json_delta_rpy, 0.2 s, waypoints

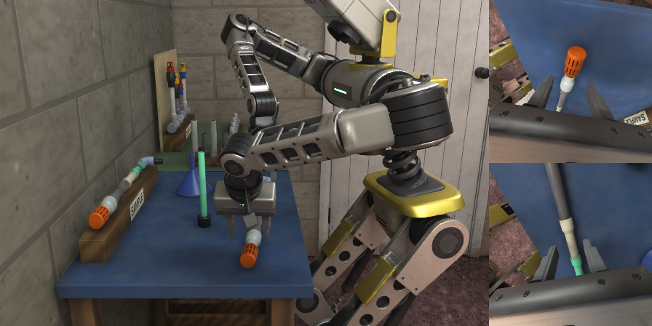R 296 -49 69, 1 1 -100, 94 -33 0, 44. L 385 213 71, -15 -44 -89, 95 -32 0, 57. Base. Camera 551 1044 472, -18 -94 -29, -98 19 -2

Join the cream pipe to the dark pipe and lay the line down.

{"right": {"position": {"x": -0.7, "y": -0.3, "z": 25.7}, "rotation": {"roll": -1.0, "pitch": 0.4, "yaw": 0.1}}, "left": {"position": {"x": -0.4, "y": -0.1, "z": 26.2}, "rotation": {"roll": -0.3, "pitch": 0.3, "yaw": -0.1}}, "base": {"forward": -0.6, "left": 0.0, "turn_left": 0.0}}
